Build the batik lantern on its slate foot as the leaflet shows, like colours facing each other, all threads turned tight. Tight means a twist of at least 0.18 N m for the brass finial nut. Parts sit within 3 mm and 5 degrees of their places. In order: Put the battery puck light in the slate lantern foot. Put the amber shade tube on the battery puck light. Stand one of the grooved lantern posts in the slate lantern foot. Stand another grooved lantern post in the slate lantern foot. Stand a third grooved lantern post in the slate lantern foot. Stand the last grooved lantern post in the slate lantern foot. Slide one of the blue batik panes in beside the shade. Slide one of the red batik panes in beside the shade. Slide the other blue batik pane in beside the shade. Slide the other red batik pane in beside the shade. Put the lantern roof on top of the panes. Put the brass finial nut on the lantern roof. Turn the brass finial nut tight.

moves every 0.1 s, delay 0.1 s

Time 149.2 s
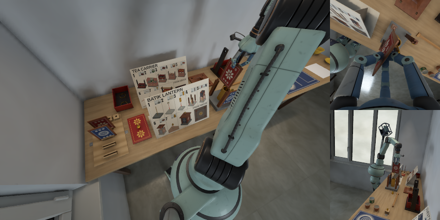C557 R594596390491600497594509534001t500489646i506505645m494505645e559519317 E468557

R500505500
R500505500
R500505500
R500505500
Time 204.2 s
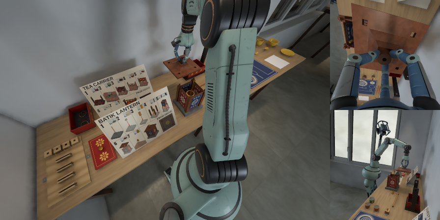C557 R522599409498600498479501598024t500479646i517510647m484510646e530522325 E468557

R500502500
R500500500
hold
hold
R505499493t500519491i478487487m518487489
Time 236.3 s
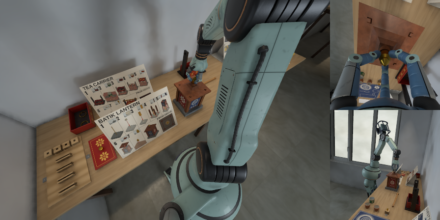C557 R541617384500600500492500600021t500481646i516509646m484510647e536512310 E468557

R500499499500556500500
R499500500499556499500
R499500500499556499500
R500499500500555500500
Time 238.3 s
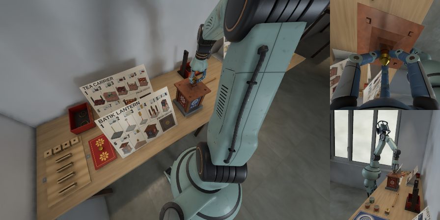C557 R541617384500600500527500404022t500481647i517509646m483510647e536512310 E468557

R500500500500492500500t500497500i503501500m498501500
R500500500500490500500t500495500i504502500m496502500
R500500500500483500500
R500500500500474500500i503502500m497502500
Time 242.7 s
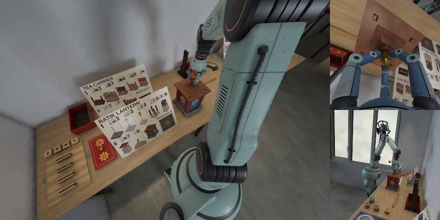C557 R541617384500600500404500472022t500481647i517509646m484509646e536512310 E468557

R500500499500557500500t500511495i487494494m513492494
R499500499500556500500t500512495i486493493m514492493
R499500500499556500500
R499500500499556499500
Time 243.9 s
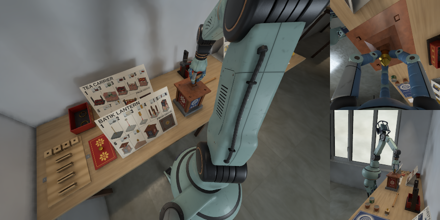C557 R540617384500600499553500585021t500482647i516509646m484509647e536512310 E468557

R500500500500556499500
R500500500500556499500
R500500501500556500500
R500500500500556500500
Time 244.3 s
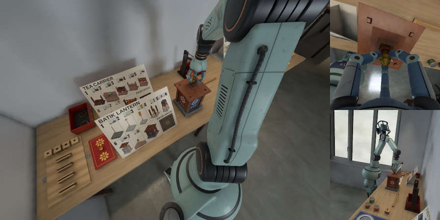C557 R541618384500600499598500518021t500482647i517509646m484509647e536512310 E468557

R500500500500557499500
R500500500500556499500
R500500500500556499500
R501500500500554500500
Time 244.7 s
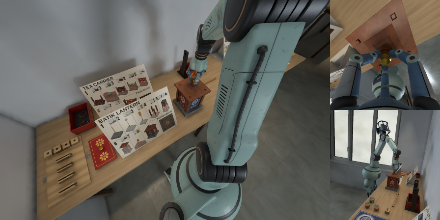C557 R540618384500600499579500438021t500482647i517509646m484509647e536512310 E468557

R501500500500547500500
R500500500500537499500
R500500500500521499500
Rt500510495i489494494m512494494
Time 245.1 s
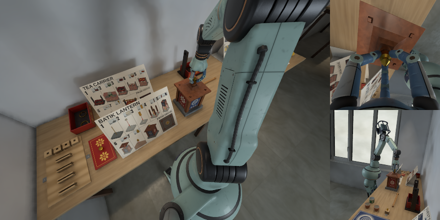C557 R540618384500600499526499404021t500482647i517509646m484509647e536512310 E468557

Rt500508497i491495496m509495496
hold
Rt500506497i493496497m507496497
R501500499500498500500t500502499i497499499m503499499
R500500499500495500500t500499500i501501500m499501500
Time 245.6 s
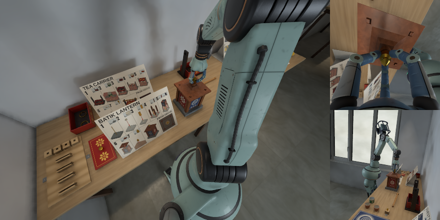C557 R541618384500600499527500404022t500481647i517509646m483509647e536512310 E468557

R500500500500492500500t500497500i503502500m498502500
R500500500500489500500t500496500i504502500m496503500
R500499500500483500500t500495500i505503500m495504500
R500499500500474500500i502502500m496502500
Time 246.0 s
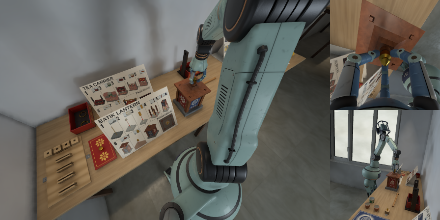C557 R540617384500600499543499410032t500476647i521512647m480512647e536512310 E468557

R500499500500461501500i501501500m498501500
R500499500500450501500
R500499500500445501500
R500500500500445500500
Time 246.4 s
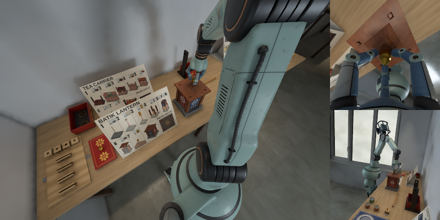C557 R540617384500600499590500457035t500474647i522513647m478513647e536512310 E468557

R500500500500443500500
R500500500500444501500
R500500500500444501500
R500500500500444501500
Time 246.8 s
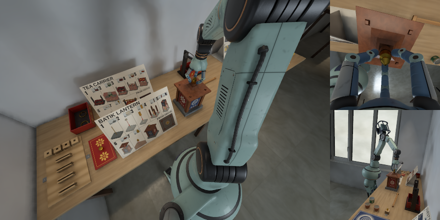C557 R540617384500600500592500539035t500474647i522513647m478513647e536511310 E468557

R500500500500444500500
R500500500500444500500
R500500500500444501500
R500500500500444501500
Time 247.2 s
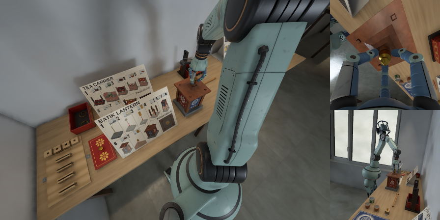C557 R540617384500600500532500595035t500474647i522513647m478513647e536511310 E468557

R500500500500445500500
R500500500500444500500
R500500500499444500500
R500500500499444500500
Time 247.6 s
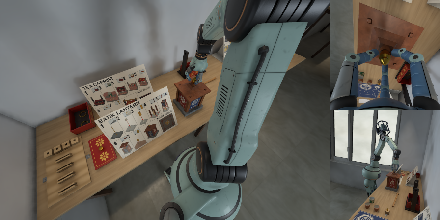C557 R540617384500600500452500588035t500474647i522513647m478513647e536511310 E468557

R500500500500443501500
R500500500500444501500
R500500500500444500500
R500500500500444500500
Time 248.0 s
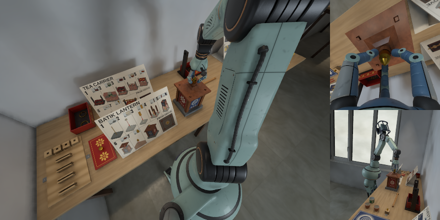C557 R540617384500600499405500532035t500474647i522513647m478513647e536512310 E468557

R500500500500444501500
R500500500500444501500
R500500500500445500500
R500500500500446500500
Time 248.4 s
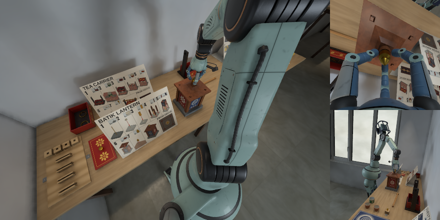C557 R540617384500600499412499452035t500474647i522513647m478513647e536512310 E468557

R500500500500453501500
R500500500500465501500
R500500500500480500500
hold
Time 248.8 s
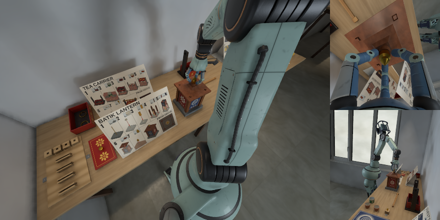C557 R540617384500600499459499409035t500474647i522513647m478513647e536512310 E468557

hold
hold
R500500500501501500500t500506500i496497500m505497500
R500500500500502500500
R500500500500504500500t500506500i496498500m505497500
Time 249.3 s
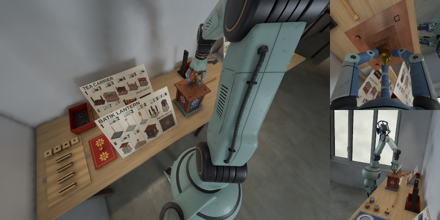C557 R540617384500600500459500409030t500477647i520512647m480512647e536511310 E468557

R500500500500507500500t500501500i496498500m505497500
R500500500500514500500i496498500m505497499
R500500500500523500500t500506498i495497498m506497497
R500500500500536500500t500514494i487493493m514492492
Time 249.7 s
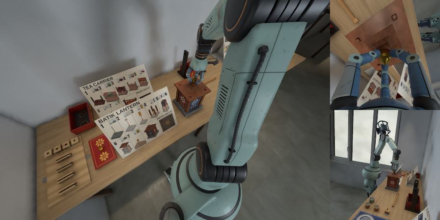C557 R540617384500600500444500417024t500479647i518510647m484510648e536512310 E468557

R501500500500546500500t500521490i478488486m521487486
R500500499500551499500t500521489i476487485m522485485
R500499499500551499500i477487485
R500499499500552500500
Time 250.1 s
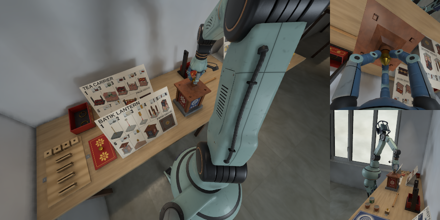C557 R541617384500600500408500462020t500482647i516510646m485509646e536512310 E468557

R500499499500552500500i478486485
R500499499500552500500
R499499499500552500500
R499499499500552500500
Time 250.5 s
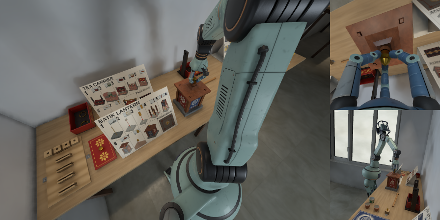C557 R541617384500600500407500537020t500482646i516510646m485509646e536511310 E468557

R499499499499553500500
R499499500499552500500
R499499500500551500500
R499499500501543500500
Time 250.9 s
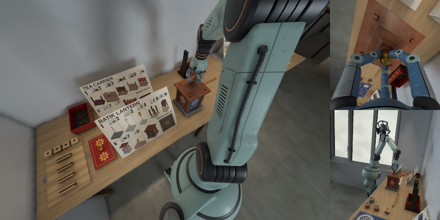C557 R541617384500600499469501595020t500482646i516510646m484508646e536512310 E468557

R499499500500535500500
R499499500500529500500
R499499500500527500500i479485486m523487485
R499499500500527500500
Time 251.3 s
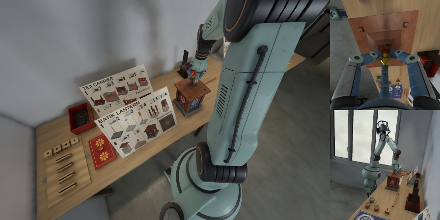C557 R541617384500600499516501599020t500482646i516510646m484509646e536512310 E468557

R499499500500527500500
R499499500500526500500
R499499500501526500500
R499499500501527500500
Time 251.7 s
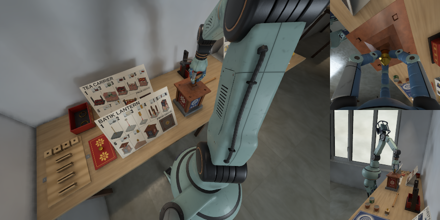C557 R541617384500600499557501582020t500482646i516509646m485510646e536512310 E468557

R499499500500527500500
R499499501500527499500m521484485
R500499501500526499500i476488485m520482485
R500499500500526500500t500517491i478492487m517482487
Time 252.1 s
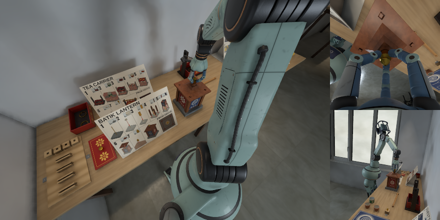C557 R540618384500600499585500553020t500482646i518505646m487512646e536512310 E468557

R500499500500527500500t500519490i476492486m518480485
R500499500500527500500m518479485
R500499500500527500500i475493486
R500499500500527499500i475494486m517478485
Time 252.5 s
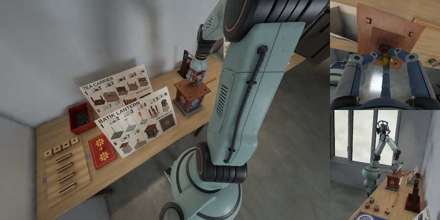C557 R541618384500600499598500521020t500482646i518505645m487512646e536512310 E468557

R500499500500526499500
R500499500501520500500i474496486m516477485
R500500500500498500500
Ri473498486m515474485
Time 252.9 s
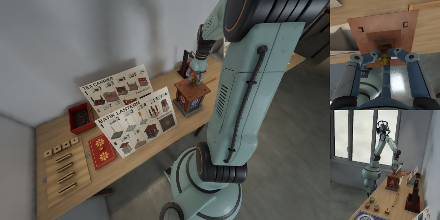C557 R541618384500600500599500486020t500482646i518504645m487513646e536512310 E468557

hold
Ri474498487
hold
Rt501519490i474499487m516474484
R500500499500503500500
R500500499500506500500t501519490i473500487m515473484
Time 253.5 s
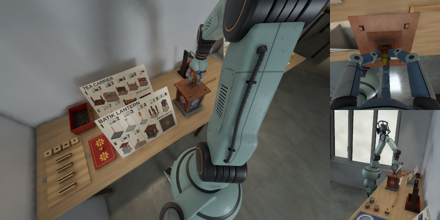C557 R541618384500600499600500494019t500482646i517505645m486512646e536512310 E468557

R500500499500508500500
R500500499500509500500t501519490i473501487m515472484
R500500500500500500500
Rt501519490i473502487
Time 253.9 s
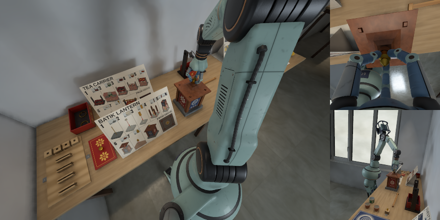C557 R541618384500600499599500485019t500482646i517505645m486512646e536512311 E468557

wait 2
Rt501519490i473503487
Rt501518490i474501487m517475484
Rt500509496i488499495m510489494
Rt500499500i501500500m500499500
Rt500497500i502501500m498501500
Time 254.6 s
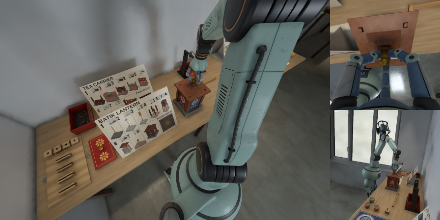C557 R541618385500600499599500489021t500481646i518505645m485512646e536512311 E468557

Rt500496500i503503500m496501500
Rt500489500i508508500m489504500
Ri510510501m489504500
Ri506507501m493502500
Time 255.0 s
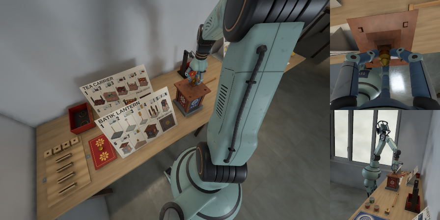C557 R541618384500600499599500488040t500471646i525512646m476515647e536512311 E468557

Ri502503501
hold
hold
R500490500t500493500i506504500m493503500
R500479500t500488500i510506500m489506500
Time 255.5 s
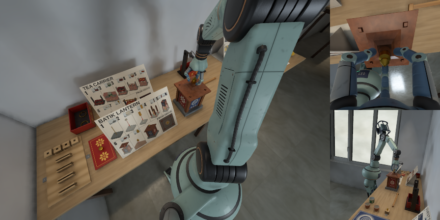C557 R541617384500600499599500488046t500469646i527515647m473516647e536512311 E468557

R500468499
R500462496
R500458487502500500500
R499458476505500500500
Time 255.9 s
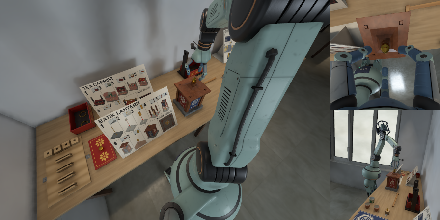C557 R541600382500600501599500488069t500457646i537521647m463521647e535507301 E468557

R498463462508500500500
R498471454510500499500
R499484461508500499500
R499495474504500500500
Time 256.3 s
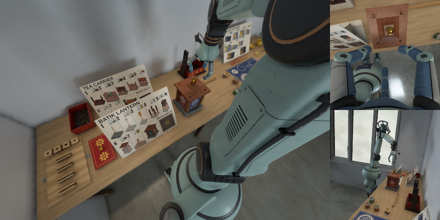C557 R540588366501599514599501489069t500457646i537521647m463522647e534501275 E468557

R500501488501500500500
R500503496
R499504498
R500504498
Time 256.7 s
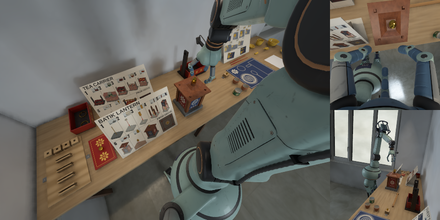C557 R540589362501599515599501489069t500457646i537521647m463522647e533501270 E468557

R500503499
R500502500
hold
hold
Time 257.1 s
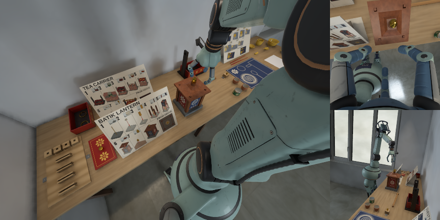C557 R540590362501599515599501489069t500457646i537521647m463522647e533501271 E468557

hold
hold
hold
hold
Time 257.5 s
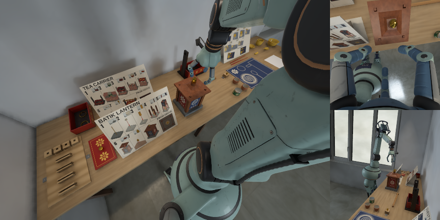C557 R540590362501599515599501489069t500457646i537521647m463522647e533501271 E468557

hold
hold
hold
hold
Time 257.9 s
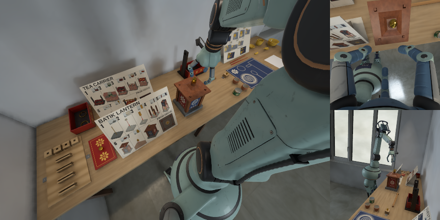C557 R540590362501599515599501489069t500457646i537521647m463522647e533501271 E468557

done
